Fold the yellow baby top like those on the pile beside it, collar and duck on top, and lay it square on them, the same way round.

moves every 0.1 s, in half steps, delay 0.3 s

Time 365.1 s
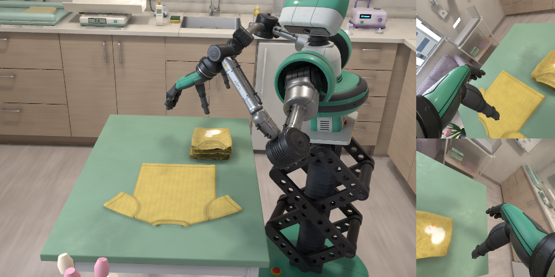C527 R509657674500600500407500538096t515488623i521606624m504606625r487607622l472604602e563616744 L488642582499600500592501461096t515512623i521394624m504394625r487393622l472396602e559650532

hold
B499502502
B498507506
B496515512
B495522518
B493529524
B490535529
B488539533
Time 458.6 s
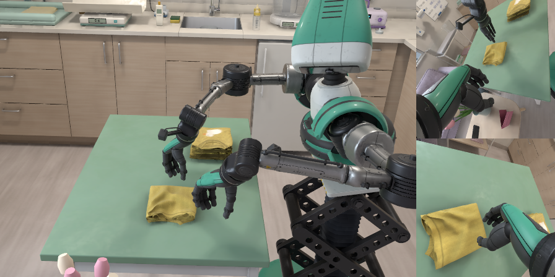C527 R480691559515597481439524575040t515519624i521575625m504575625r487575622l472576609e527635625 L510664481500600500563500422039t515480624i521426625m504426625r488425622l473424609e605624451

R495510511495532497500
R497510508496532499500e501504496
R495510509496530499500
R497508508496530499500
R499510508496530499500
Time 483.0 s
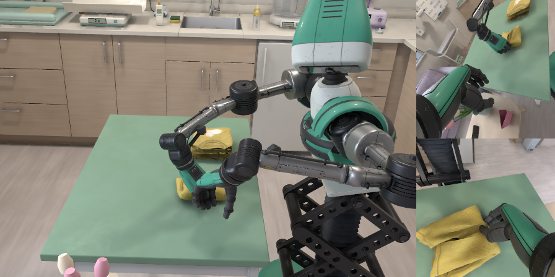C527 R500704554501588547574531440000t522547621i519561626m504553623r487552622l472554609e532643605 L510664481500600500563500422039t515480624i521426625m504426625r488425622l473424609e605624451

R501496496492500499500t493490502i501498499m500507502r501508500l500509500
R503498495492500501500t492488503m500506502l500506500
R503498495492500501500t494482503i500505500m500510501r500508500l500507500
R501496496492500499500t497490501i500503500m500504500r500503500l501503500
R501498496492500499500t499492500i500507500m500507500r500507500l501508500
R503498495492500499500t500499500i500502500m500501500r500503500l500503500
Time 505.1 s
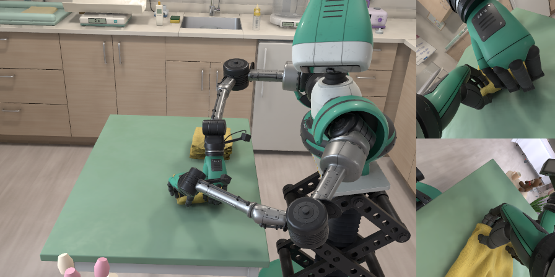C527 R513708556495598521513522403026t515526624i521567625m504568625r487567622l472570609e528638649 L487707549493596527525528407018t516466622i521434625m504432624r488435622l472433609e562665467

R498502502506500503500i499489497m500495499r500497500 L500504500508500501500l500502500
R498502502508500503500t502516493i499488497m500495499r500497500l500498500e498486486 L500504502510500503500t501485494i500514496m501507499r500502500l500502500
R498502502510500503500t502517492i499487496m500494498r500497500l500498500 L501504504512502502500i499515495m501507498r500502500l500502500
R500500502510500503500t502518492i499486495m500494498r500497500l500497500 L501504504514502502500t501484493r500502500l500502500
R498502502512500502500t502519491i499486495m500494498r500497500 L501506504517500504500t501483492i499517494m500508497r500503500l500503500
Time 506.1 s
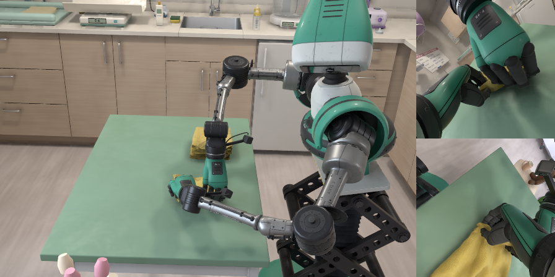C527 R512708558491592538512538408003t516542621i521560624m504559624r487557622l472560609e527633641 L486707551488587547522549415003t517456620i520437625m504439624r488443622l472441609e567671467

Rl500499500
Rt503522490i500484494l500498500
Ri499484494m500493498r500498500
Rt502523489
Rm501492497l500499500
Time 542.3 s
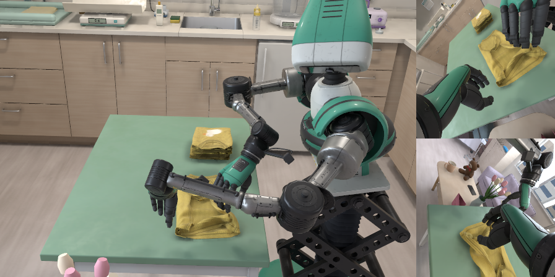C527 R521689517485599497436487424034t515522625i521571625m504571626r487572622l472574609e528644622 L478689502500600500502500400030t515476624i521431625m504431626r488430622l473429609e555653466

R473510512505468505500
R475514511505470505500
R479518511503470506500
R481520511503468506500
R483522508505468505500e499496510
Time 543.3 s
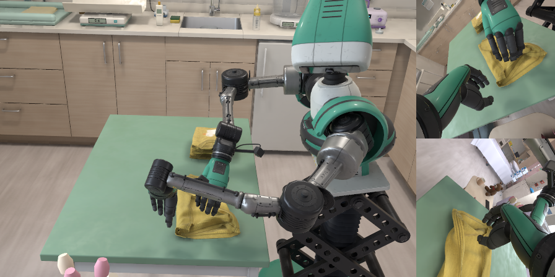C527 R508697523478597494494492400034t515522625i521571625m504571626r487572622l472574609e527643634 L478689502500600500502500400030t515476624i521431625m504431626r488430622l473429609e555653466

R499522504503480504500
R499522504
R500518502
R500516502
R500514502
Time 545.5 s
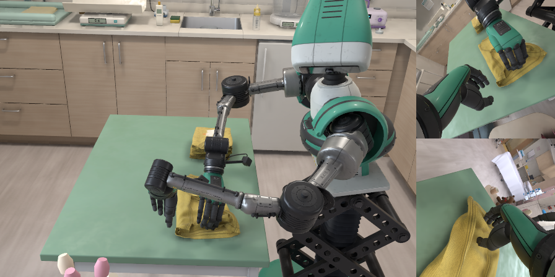C527 R507708523476597492518497402044t515517625i521576625m504577626r487577622l473579609e527647632 L478689502500600500502500400030t515476624i521431625m504431626r488430622l473429609e555653466

R501500496t500495500i500505500m500505500r500505500l500505500
R501498496t500498500i500502500m500502500r500502500l500501500
R501498496t500495500i500506500m500505500r500505500l500505500
R501500496t500498500i500502500m500502500r500502500l500501500
R501500496t500494500i500505500m500505500r500505500l501502500
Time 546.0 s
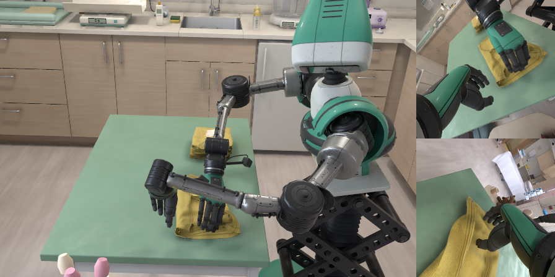C527 R507708522476597492518497402055t515512625i521582625m504582626r487583622l473585610e527648630 L478689502500600500502500400030t515476624i521431625m504431626r488430622l473429609e555653466

R501500494t500497500i500502500m500503500r500503500l500501499
R501498494502502500500t500495500i500505500m500505500r500505500l499507498
R501498496l499506498
R502498498500500502500
hold
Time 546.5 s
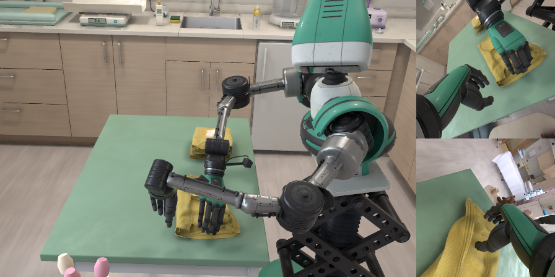C527 R507708521476597492518497402066t515506625i521587626m504587626r487588622l473587610e527648629 L478689502500600500502500400030t515476624i521431625m504431626r488430622l473429609e555653466

hold
hold
R500492500 Lt500501500i500499500m500499500r500499500l500499500
R500484500
R502478500 Ll500499500
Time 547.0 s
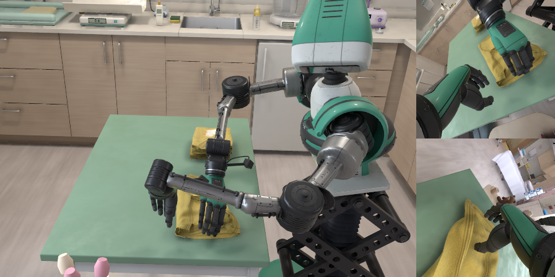C527 R508708520475597493517497402072t515503625i521590626m504590626r487591622l472591608e527647628 L478689502500600500502500400030t515476624i521431625m504431626r488430622l473429609e555653466

R502476500500502500500t500501500i500498500m500498500r500498500l500499500
R504472499498512498500t501503500m500499499
R506472499496522499500t501511500i500494500m500497499r500496500l500498500
R508472499494528499500t500502500i500497500m500497500
R510472499494528497500t500504500i500497500m500497500r500496500l499500499
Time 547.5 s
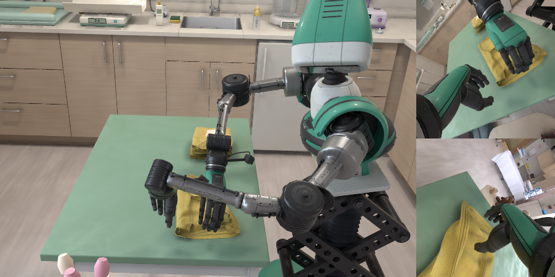C527 R508702520475597493514497401070t515504625i521589626m504589626r487590622l473588609e527645629 L478689502500600500502500400031t515476624i521430625m504430626r488429622l473428609e555653466

R512472498494528497500t500513499i500492500m500494500l499501499e498482502
R512474496496528499500t500502500i500496500m500496500r500496500l499501499
R514474496496528499500t500504500i500496500m500496500l499501499
R518476496494528499500t500497500i500499500l499505498
R520478497494530499500t500502500m500499500r500497500l499500498
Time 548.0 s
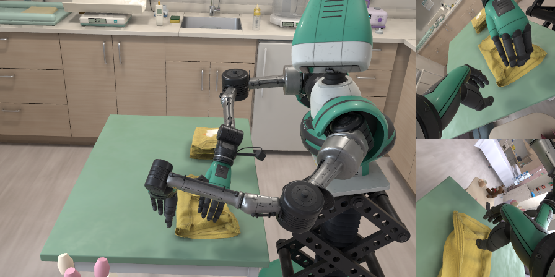C527 R510695520476597495488492401050t515517625i521580626m504583625r487584622l473583611e527640630 L478689502500600500502500400031t515476624i521430625m504430626r488429622l473428609e555653466

R520480497495530497500t500501500i500498500m500497500l499506498
R522484495495528497500t500503500m500499500r500496500l500499498 L507500505
R522488495496528499500t500510498i500494499m500497499r500495500l500494499 L513504508
R522490497494528499500t500502500i500497500m500496500l500496500 L516506510
R524490497494528499500t500506499i500496500m500497500r500495500l500494500 L518508512
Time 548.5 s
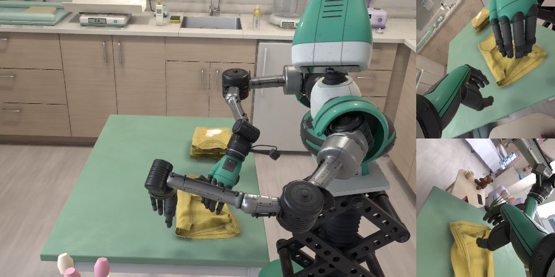C527 R514690519476597496464488408048t515516625i521579626m504580625r487580622l472585610e527640629 L478689502500600500502500400031t515476624i521430625m504430626r488429622l473428609e555653466

R522494497496528499500t500499500i500499500r500498500l500497500 L518510514
R522498497496528499500t500502500i500496500m500495500r500496500l500495500 L518510512
R520502497496528499500l500496500 L518514512
R520506497496528499500t500502500i500496500m500495500r500495500l500495500 L516516512
R518508498496528499500i500498500m500499500 L516518510
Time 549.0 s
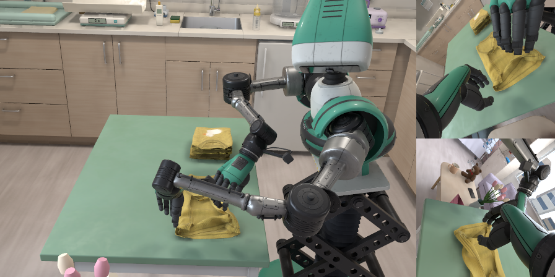C527 R520688518477597497441484421037t515522624i521573625m504576625r487574622l473577609e527642623 L483692505500600500502500400031t515476624i521430625m504430626r488429622l473428609e559654464

R516510498496528499500t500509498i500495499m500498499r500496500l500496500e512530470 L513518506
R514512498496528499500t500500501i500498500m500498500l500498500 L511522507
R512514498496528499500t500502501i500498501m500496501l500498500 L509522507
R510516501496528499500t500498501i500501501m500501501e515532474 L506522503
R510518501494528499500t501513497i500493498m500497499e519544475 L506524501
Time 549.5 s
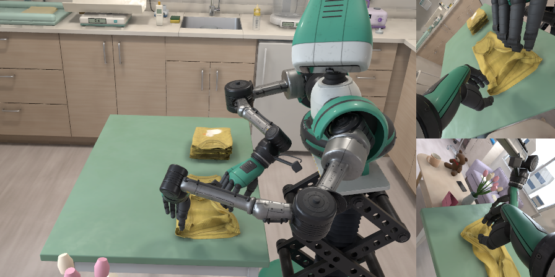C527 R525690517478597498422481440026t515528623i521567625m504570625r487568622l473570609e529646616 L486696508500600500502500400031t515476624i521430625m504430626r488429622l473428609e562655462

R508518501494528499500t500501500i500499500m500498500e519536475 L504522501
R504518501496526499500 L502520502
R502518502498518498500 L502520502
R502518500i500501500 L502518502
R500516500 L500516502
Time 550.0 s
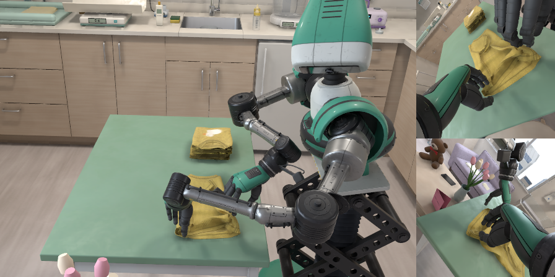C527 R527695517479598499408480465021t515530624i521565626m504567625r487567622l472569609e534656608 L488703509500600500502500400031t515476624i521430625m504430626r488429622l473428609e564657462

R500512502e505516503 L500512500
R500508502e505516503 L502506500
hold
L500502500
hold
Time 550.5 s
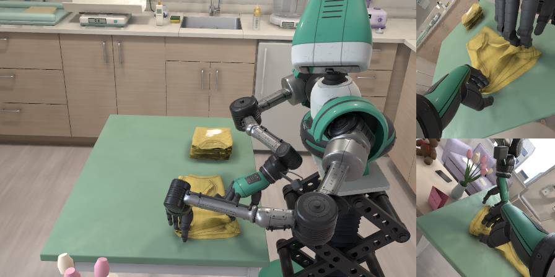C527 R527698517479598499407480468024t515528624i521566626m504566626r487567622l472569609e535659608 L488707509500600500502500400031t515476624i521430625m504430625r488429622l473428609e564658462

L500502500
R500502500
R500508500e504512501 Lm501499500
R500514500e508520503
R500520502e508524503
R500524502e508524503 Li501499500m500499500
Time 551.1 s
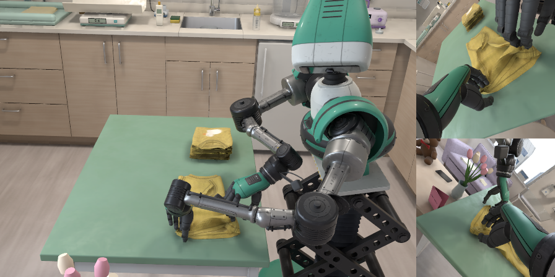C527 R527699517479598499407480468024t515528624i521566626m504566626r487567622l472569609e535660608 L488707509500600500502500400031t515476624i521430625m504430625r488429622l473428609e564658462

R498526500e510526503
R498522500e510524503
R500520500e510522503 Lm499499501
R502514500e510518503
R500506500e506510501 Li500499500
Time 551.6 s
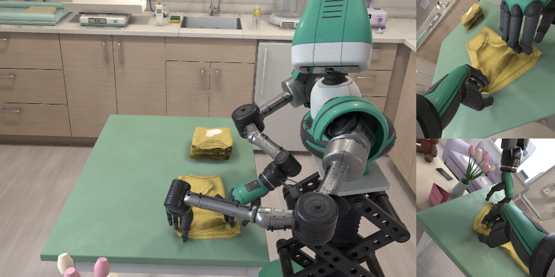C527 R527705517479598499407480468024t515528624i521566626m504566626r487567622l472569609e538667609 L488707509500600500502500400032t515476624i522430625m505429625r488429622l473428609e564658462

hold
Li499500500
Rt500502500i500498500m500499500r500496500l500496500
R502500500t500507498i500496499m500498499r500493500l500493500e504508499
Rt500503500i500496500m500496500r500497500l500497500e508514501
R502502502t501507498i500496499m500497499r500496500l500496500
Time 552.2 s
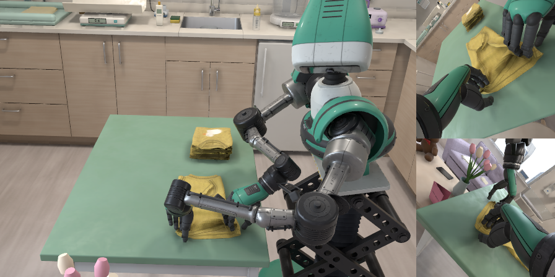C527 R527707517479598499407480468024t515528624i521566626m504566626r487567622l472569609e540670609 L488707509500600500502500400032t515476624i521430625m504430625r488429622l473428609e564658462

Rt501515495i499492497m500496498e508512501
Rt502522492i499488496m500494498r500496500l500496500
Rt501514495i500492498m500496499l500498500
Rt501506498i500496499
Rt501508497i500493498m500498500r500498500l500498500
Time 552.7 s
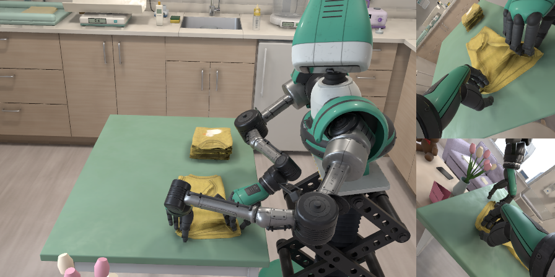C527 R528707517479598499407480468003t516542621i520557623m504561624r487560622l472562609e542673609 L488707509500600500502500400032t515476624i521430625m504430625r488429622l473428609e564658462

R502500500t501507498i500494498
Rt502513495i499490497m500496499r500498500 Li501500501m501499501
Rt502514494i499489496r500498500l500498500
Rt502515493i499487496m501495499
R502500502t502518491i500485494m501495498r500498500l500498500
Rt502519490m500495498 Li500499500
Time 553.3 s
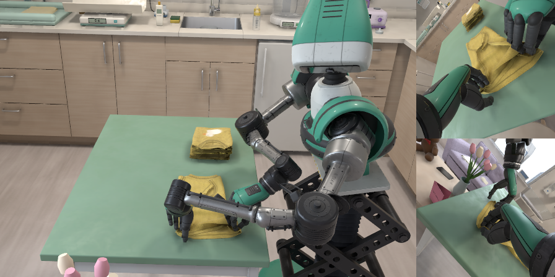C527 R528707517479598499407480468000t516545621i520558625m504557623r487556622l472558609e542673609 L488707509500600500502500400032t515476624i521430626m504430625r488429622l473428609e564658462

Rt502520491i499484494m500495498r500498500l501499500 Li500499499m499499500
Rt502519491i498485494
Ri498484494l500499500
Rt503519490i499483493m500494498r500499500l500498500 Li499499500
Lm500499501
hold
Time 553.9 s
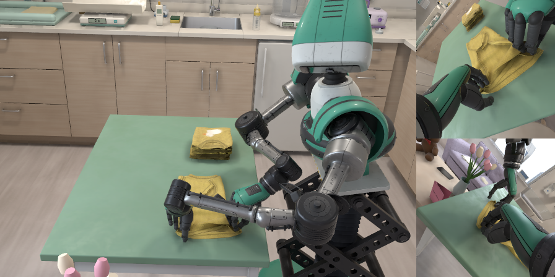C527 R528708517479598499407480468000t516546621i521558625m504555624r487553622l472555609e542673609 L488707509500600500502500400032t515476624i521429625m504430625r488429622l473428609e564658462

Rt502520490i498482493r500499500
hold
Rm501495498 Li500500501
Rl500499500
R500498500 Li501500500
R500496500t502520490m500494497
R502494498500498500500
R501490496498498498500r500499500
R503488495497498496500
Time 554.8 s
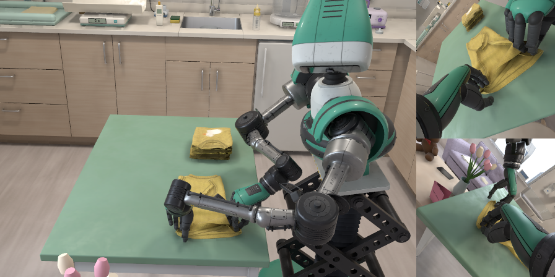C527 R528707517479598499407480468000t517547621i523558626m504554624r487552622l472553609e542673609 L488707509500600500502500400032t515476624i521430626m504430625r488429622l473428609e564658462

R503488495497498496500
R505488493498498498500
R507488491498496498500
R507488491497496496500
R507490491497498496500
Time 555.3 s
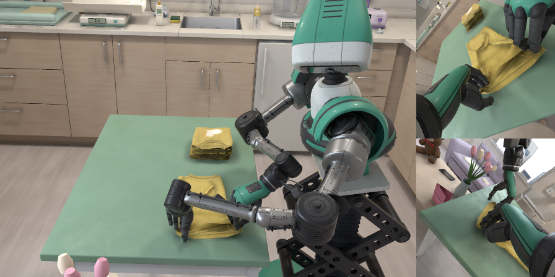C527 R529705516481598497407481467000t516547621i523558626m503554624r487551622l473553609e541672609 L488707509500600500502500400032t515476624i521430625m504430625r488429622l473428609e564658462

R509492489498498498500 Li499500500
R509492489498498498500 Li499500501m500498500
R507494491498498498500
R503496495
hold
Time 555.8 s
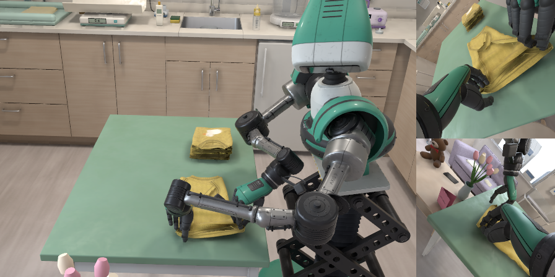C527 R531702513483598495408482465000t516547621i523558626m503554624r487551622l473553609e542672607 L488707509500600500502500400032t515476624i521430625m504430625r488429622l473428609e564658462

hold
R498494500499500496500 L500496500m500499501
R494490499499502494500 L498488500i500499499
R490490499499502492500e494492501 L496482499
R488488500499502492500e488484504 L494480499m500501500
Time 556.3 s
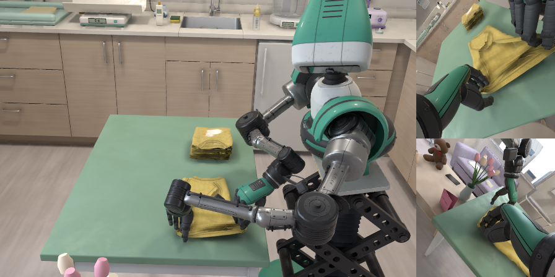C527 R532701512485599493408484464000t516547621i523558626m503554624r487551622l473553609e542672607 L488707509500600500502500400032t515476624i521430626m504429625r488429622l473428609e564658462

R486486500497502490500e486482504 L492478499
R484486500497502490500e488484504 L490474499
R480488501498502488500e488484504 L486474498i500501500
R476488499498504488500e488482504 L481476497
R474490500498504488500e490482503 L477478497
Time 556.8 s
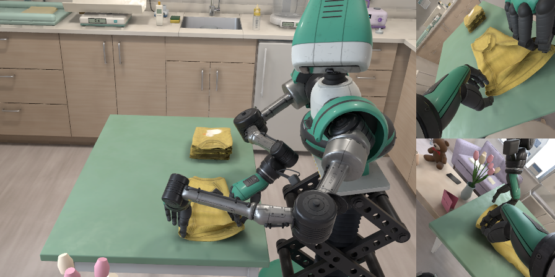C527 R529698512492599492406490466000t516547621i523558626m503554624r487551622l473553609e540669608 L487702508500600500502500400032t515476624i521429625m504429626r488429622l473428609e563657462

R473492498498502486500e491482505 L473478496
R469494498498502486500e487476506 L471478496
R469498498498504486500e485472506 L469482496
R469498498496504486500e485472506 L469484494
R469502498496504486500e487472506 L469486494
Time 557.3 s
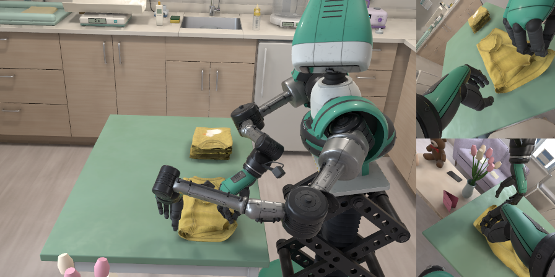C527 R522696512505599490405501469000t516547621i523558626m503554624r487551622l473553609e537663609 L480695507500600500502500400032t515476624i521430625m504429626r488429622l473428609e557656466

R467504498498504488500e488472504 L473488496
R469508498498502488500e490474501 L479490497
R471510498496502488500e494482501 L488494498
R473512498496504488500i497481493e496490501
R478516499498504488500e498494498
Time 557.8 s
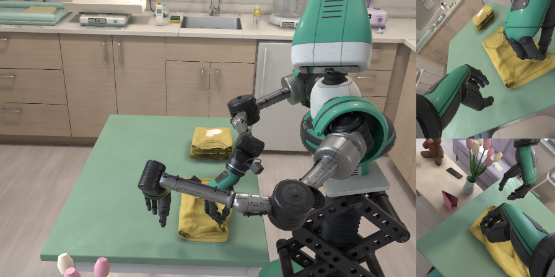C527 R514697511516598488405512472000t516547621i523558626m503554624r487551622l473553609e533656610 L473692506500600500502500400032t515476624i521430625m504429626r488429622l473428609e550655471

R480518499498502488500m501494497e500494498
R482514498499502490500t502521489r500499500l500499500e500492498
R484514498499502492500e499494496
R488516500499502492500e500496498
R490514499497502494500m501493497e500494498
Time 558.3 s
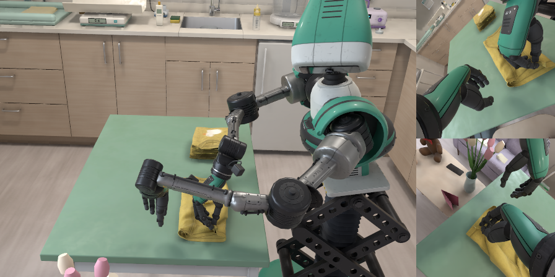C527 R508701511526595486406522474000t516547621i524557626m504554624r487550622l472553609e533654610 L472692506500600500502500400032t515476624i521430625m504429626r488429622l473428609e550654471

hold
hold
R500500500500500500500
hold
hold
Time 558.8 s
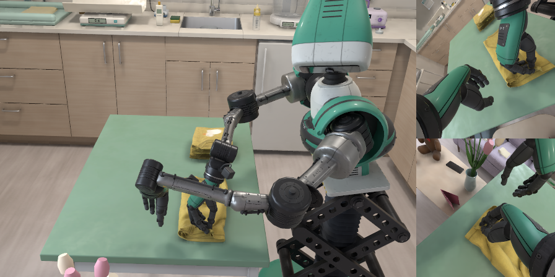C527 R506704511530594484407526475000t516547621i524557626m504554624r487550622l472552609e533653609 L472692506500600500502500400032t515476624i521430625m504429626r488429622l473428609e550654471

hold
hold
R496500499499502510500
R490500497497502523500t502516493i496485494m500495498r500501500l500501500
R488500498498502529500t500500499i496495497m500502500r500507500l500506500
R488500498498504529500t499491503i497499499m500503501l499507500
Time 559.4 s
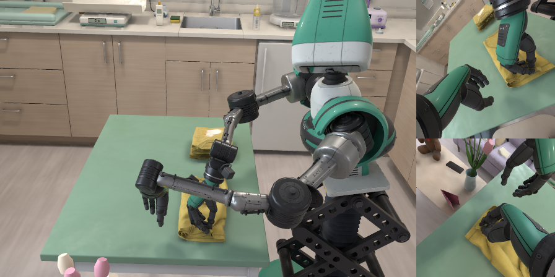C527 R505704510528595484406523475000t516547621i524557626m504554624r487550622l472552609e533653609 L472692506500600500502500400032t515476624i521430625m504429626r488429622l473428609e550654471

R492500497496504527500t499482503i498506499m500510501r501508499l500511500
R494500499496504527500t500486504i499502500m500505501r500505500l500505500
R496498501498504527500t500488501i500507500m500507500r500509500l500508500e503520504
R496498501497504525500t500493500i500507500m500506500r500509500l500507500e506530503
R490500501498502516500i500506500
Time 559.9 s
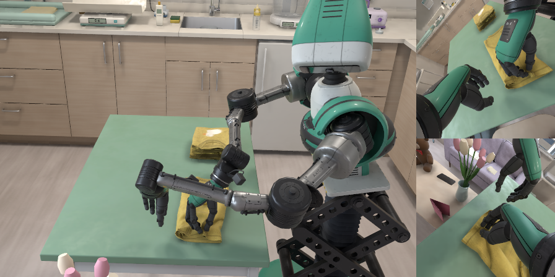C527 R502704510502598481402498478013t515533624i521561625m504562625r488559621l472562609e532652610 L472692506500600500502500400032t515476624i521430625m504429626r488429622l473428609e550654471

R484502500t500498500
R478504501
R478502501
R478498501
R480494499t500499500i500502500m500502500r500502500l500503500
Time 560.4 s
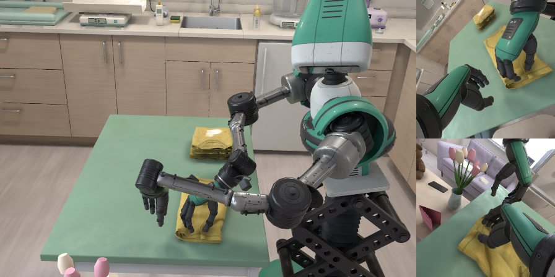C527 R498704510490598480403486479026t515526625i521567625m504568625r488568621l472569609e533656611 L472692506500600500502500400032t515476624i521430625m504429626r488429622l473428609e550654471

R488490500
R496488501
R502484500502494500500t500499500
R504482499502488500500
R504480499504480499500
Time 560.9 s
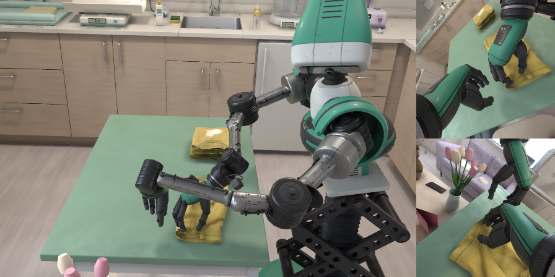C527 R494703510490598480403486479029t515525625i521569625m504569626r488569621l472572609e533655610 L472692506500600500502500400032t515476624i521430625m504429626r488429622l473428609e550654471

R504480499506474499500
R508480499508472499500
R510480499508472499500
R514480498506470499500
R516480498506470499500e493482511
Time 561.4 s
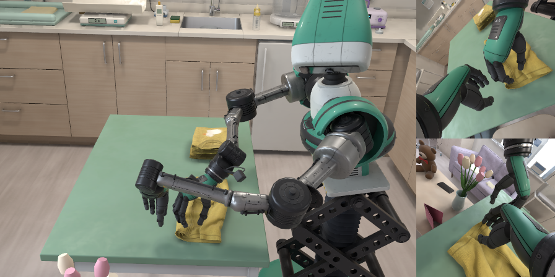C527 R495699510494598483408488463030t515525625i521569625m504569626r488570621l472572609e532653613 L472692506500600500502500400032t515476624i521430625m504429626r488429622l473428609e550654471

R518482498508472499500e495480507
R520484497508472499500
R522488497506472499500 L508502501
R524488497506472499500 L516500502502500500500
R526490496508472499500 L522500501504500501500
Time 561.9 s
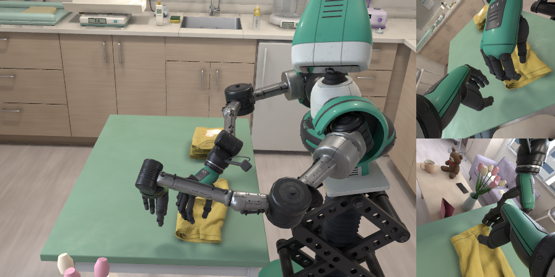C527 R499694509499599490422492437030t515525625i521569625m504570626r488570621l472572609e530648615 L472692506500600500502500400032t515476624i521430625m504429626r488429622l473428609e550654471

R525492494508470499500 L526500500
R524496495508470499500 L529502502504502499500
R524498497506472499500 L529502502504502499500
R522502497506472499500 L527504504504500499500
R522504497508472499500 L527504504506500499500
